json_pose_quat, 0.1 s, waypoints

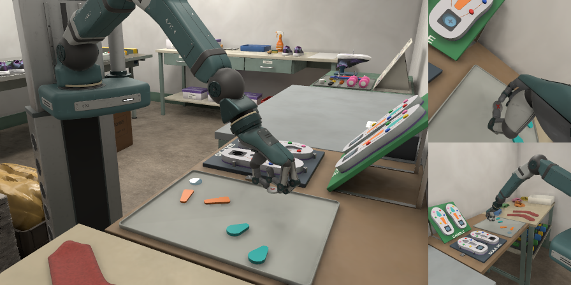R 734 145 46, 1 0 -100, 98 19 1, 9, tips 17 29 107, 18 63 108, 7 43 68. Camera 1171 -352 388, -74 58 -34, 62 79 0
{"arm": {"position": [0.734, 0.145, 0.046], "rotation": [0.004, 0.636, 0.772, 0.003], "gripper": 0.009, "thumb": [0.017, 0.029, 0.107], "index": [0.018, 0.063, 0.108], "middle": [0.007, 0.043, 0.068]}}

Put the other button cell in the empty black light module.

{"arm": {"position": [0.684, 0.171, 0.046], "rotation": [0.000, 0.616, 0.788, -0.001], "gripper": 0.000, "thumb": [0.017, 0.031, 0.106], "index": [0.019, 0.059, 0.106], "middle": [0.007, 0.043, 0.069]}}
